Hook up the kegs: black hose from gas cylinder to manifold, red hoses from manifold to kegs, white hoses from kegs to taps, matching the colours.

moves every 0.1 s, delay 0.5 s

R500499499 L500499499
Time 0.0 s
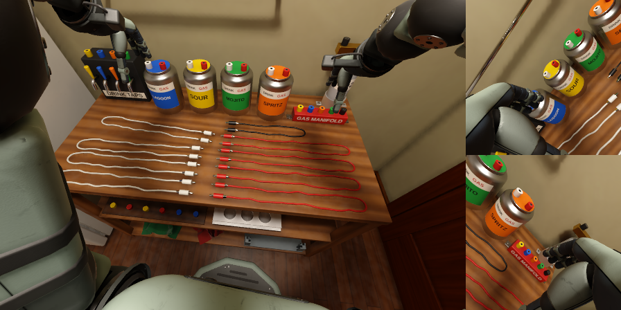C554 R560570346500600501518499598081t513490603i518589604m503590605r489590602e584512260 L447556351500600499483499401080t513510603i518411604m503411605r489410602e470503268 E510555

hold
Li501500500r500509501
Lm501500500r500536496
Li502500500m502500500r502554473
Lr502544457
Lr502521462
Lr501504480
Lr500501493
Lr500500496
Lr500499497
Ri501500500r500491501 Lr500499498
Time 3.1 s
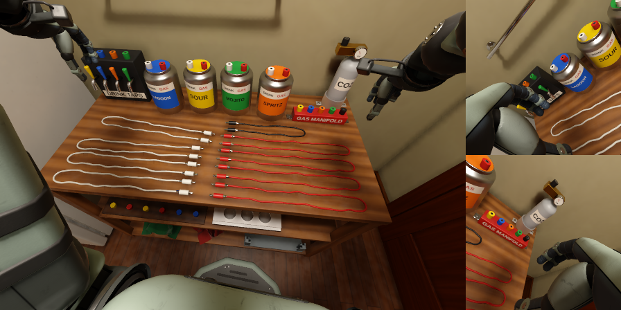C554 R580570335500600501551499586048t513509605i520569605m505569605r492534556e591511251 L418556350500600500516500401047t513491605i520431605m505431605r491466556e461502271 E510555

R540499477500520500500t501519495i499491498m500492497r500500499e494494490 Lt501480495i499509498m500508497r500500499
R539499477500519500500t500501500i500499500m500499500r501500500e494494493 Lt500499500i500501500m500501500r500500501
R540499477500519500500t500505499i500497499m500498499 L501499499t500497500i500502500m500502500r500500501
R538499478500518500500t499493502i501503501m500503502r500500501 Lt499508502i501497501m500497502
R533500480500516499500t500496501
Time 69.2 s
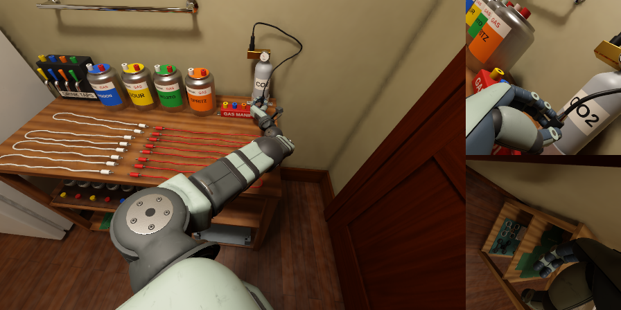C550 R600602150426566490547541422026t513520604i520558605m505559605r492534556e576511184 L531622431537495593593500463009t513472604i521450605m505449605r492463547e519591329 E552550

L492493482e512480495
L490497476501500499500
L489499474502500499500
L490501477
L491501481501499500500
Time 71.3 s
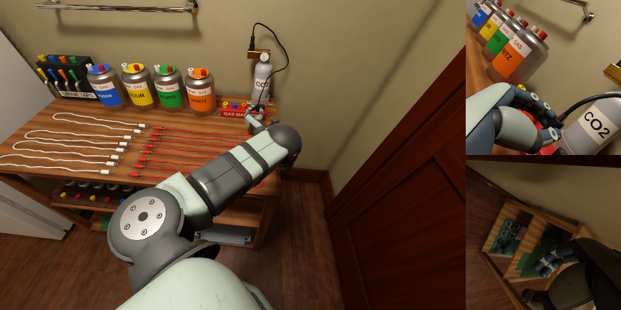C550 R600602150426566490547541422026t513520604i520558605m505559605r492534556e576511184 L525620414537494593593500463009t512471604i519450605m506449605r492463547e525577325 E552550

L506500517
L504500511
L502499505t503477490
L500499501500501500500
hold
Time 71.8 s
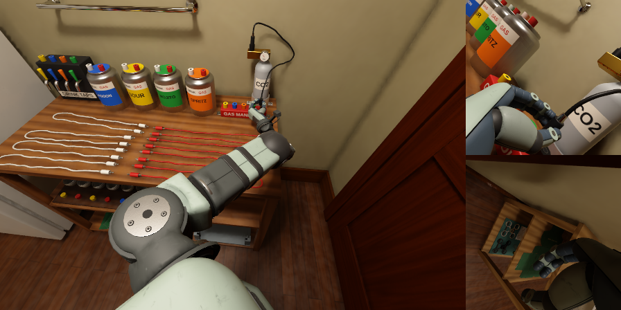C550 R600602150426566490547541422026t513520604i520558605m505559605r492534556e576511183 L529621427537491593593499463009t512471604i519450605m506449605r492463547e521586328 E552550

hold
L498500498
L498502499
L498503499
L498503499
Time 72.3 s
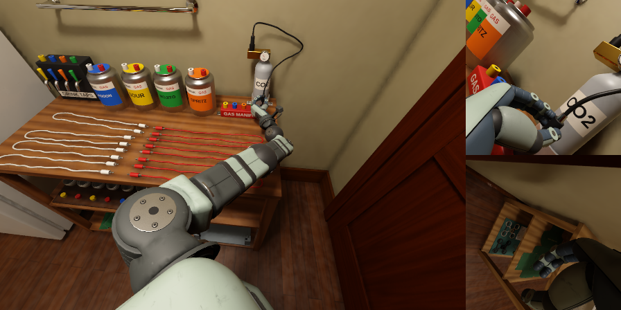C550 R600602150426566490547541422026t513520604i520558605m505559605r492534556e576511183 L531621433537491593593498463009t512471604i519450605m506449605r492463547e516596328 E552550

L498504499
L498506499
hold
hold
hold
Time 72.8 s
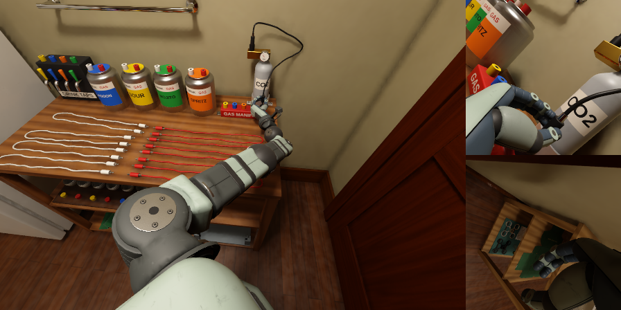C550 R600602150426566490547541422026t513520604i520558605m505559605r492534556e576511184 L531622433537491592593498463009t513471604i519449605m506449605r492463547e516597329 E552550

L498500500
L498496499
L497495497
L496496496
L497499496
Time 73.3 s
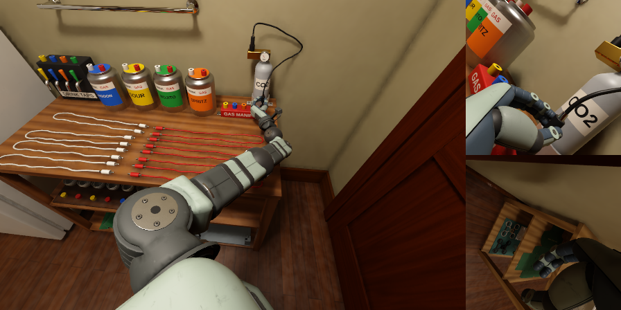C550 R600602150426566490547541422026t513520604i520558605m505559605r492534556e576511184 L531622433537490592593498463009t514471604i519449605m507449605r492463547e515600329 E552550

L498502497
L499504499
L499504500
L498504499
hold
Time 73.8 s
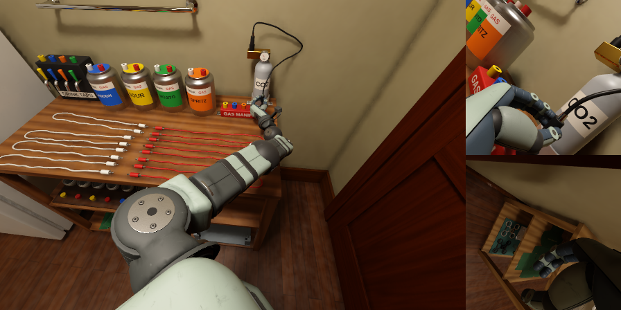C550 R600602150426566490547541422026t513520604i520558605m505559605r492534556e576511183 L531621432537491592593498462009t513471604i519449605m506449605r492463547e517593329 E552550

Lt500477490i499511496
hold
hold
L498499500
L499496500
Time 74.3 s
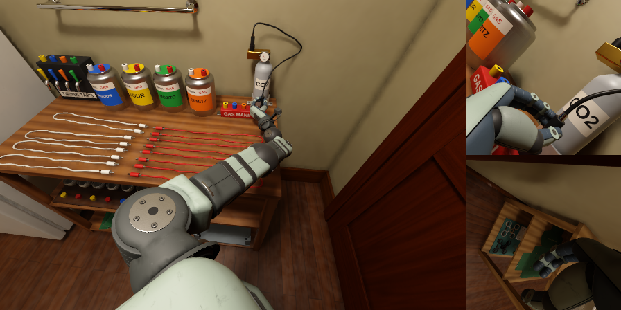C550 R600602150426566490547541422026t513520604i520558605m505559605r492534556e576511184 L531622432537490592593498462009t514471604i519449605m507449605r492463547e517596329 E552550

L502495500
L504497499
L503500499
L500503499
L498503499
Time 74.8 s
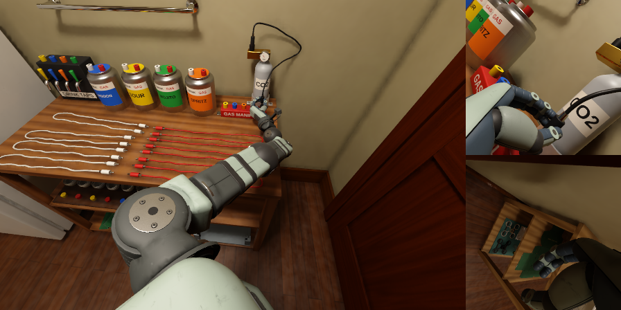C550 R600602150426566490547541422026t513520604i520558605m505559605r492534556e576511184 L531622432537491592593498462009t514471604i520450605m507449605r492463547e517595329 E552550

L498504499
hold
Li498510496
hold
hold
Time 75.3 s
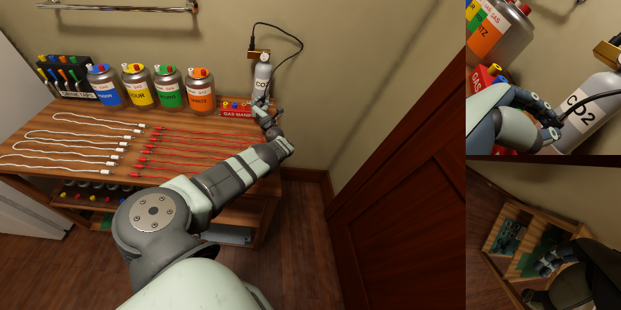C550 R600602150426566490547541422026t513520604i520558605m505559605r492534556e576511184 L532622432537491592593498462009t512471604i520450605m507449605r492463547e516596328 E552550

L498499499
L497496499
L496496500
L494497500
L494500500
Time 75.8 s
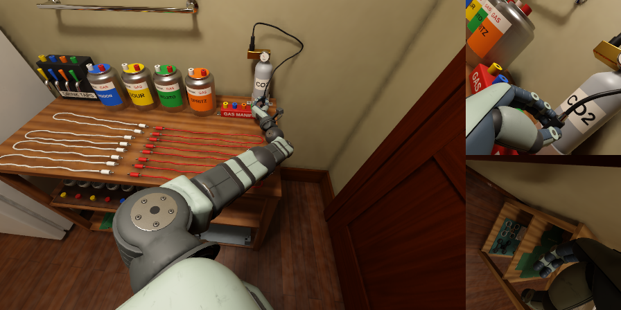C550 R600602150426566490547541422026t513520604i520558605m505559605r492534556e576511184 L532622432537490592593498463009t513471604i520450605m507449605r492463547e516599328 E552550

L496502499
L498504499
L499504499
hold
hold
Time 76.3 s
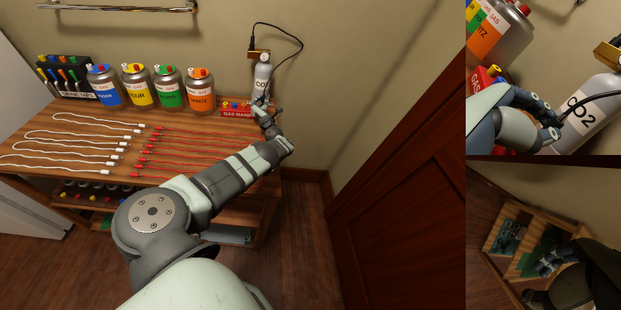C550 R600602150426566490547541422026t513520604i520558605m505559605r492534556e576511183 L531621432537491592593498462009t512471604i520450605m507449605r492463547e517594329 E552550

hold
L498498499
L496494496
L494493488
L492494479500499499500
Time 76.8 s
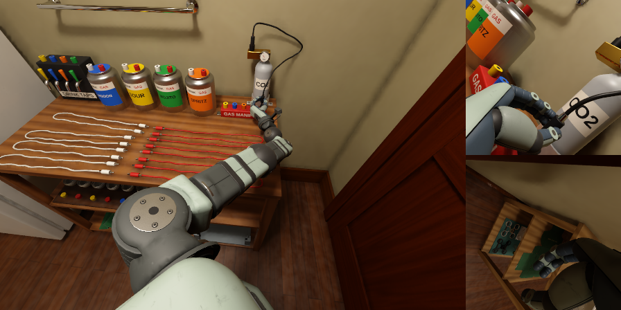C550 R600602150426566490547541422026t513520604i520558605m505559605r492534556e576511184 L531622433537491592593498463009t513471604i520450605m507449605r492463547e516597329 E552550

L490497474499499498500
L489499473
L491500476499500499500
L492501479
L493500484
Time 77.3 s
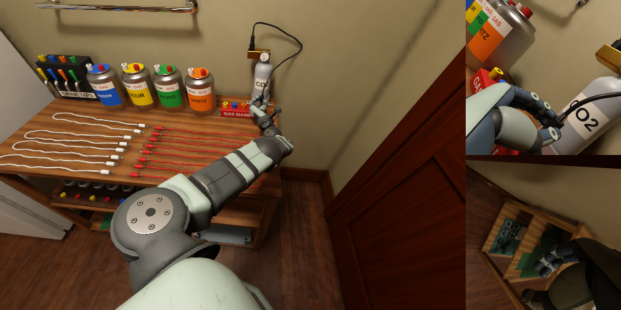C550 R600602150426566490547541422026t513520604i520558605m505559605r492534556e576511183 L530621430537491592593498462009t512471604i520450605m507449605r492463547e519589329 E552550

L495500488e505496494
L497500493
Lt503477490i499509497m498512495
hold
hold
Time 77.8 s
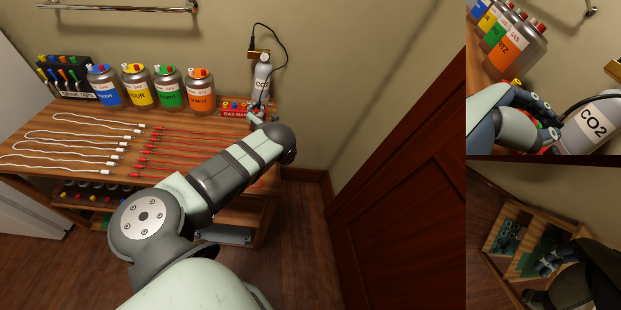C550 R600602150426566490547541422026t513520604i520558605m505559605r492534556e576511184 L526620419537492593593496463009t512471604i520450605m507449605r492463547e523577327 E552550

hold
L498499500
L498500501
hold
hold
